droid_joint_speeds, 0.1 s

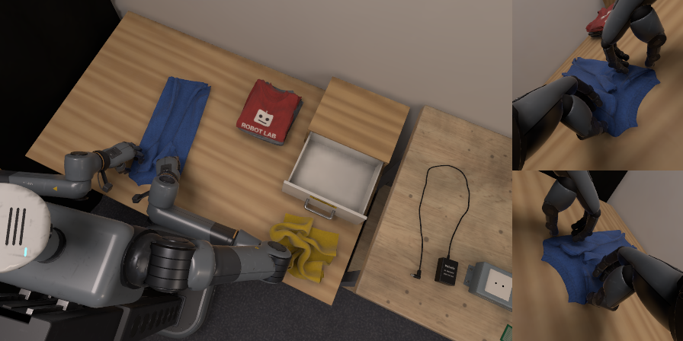R joints 14 52 -71 140 -5 -73 62, 341 -41 50, 0 0 -100, 91 42 0, 33, tips 17 22 123, 26 71 125, 6 72 125, -15 71 121. L joints 12 65 -67 144 0 -64 62, 349 91 52, -1 0 -100, -90 43 1, 30, tips 17 -23 123, 26 -71 125, 6 -70 124, -15 -71 121. Torso joints 632. Base. Camera 78 -409 1196, 29 8 -95, 25 -97 0

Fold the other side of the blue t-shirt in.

[-0.15, -0.08, -0.17, -0.18, -0.44, 0.07, 0.10, 0.65, 0.000, 0.000, 0.000, 0.000, 0.000, 0.000, 0.000, 0.000, 0.000, 0.000, 0.000, 0.000, -0.29, -0.08, -0.14, -0.15, -0.57, 0.15, 0.13, 0.68, 0.000, 0.000, 0.000, 0.000, 0.000, 0.000, 0.000, 0.000, 0.000, 0.000, 0.000, 0.000, 0.000, 0.000, 0.000, 0.00]
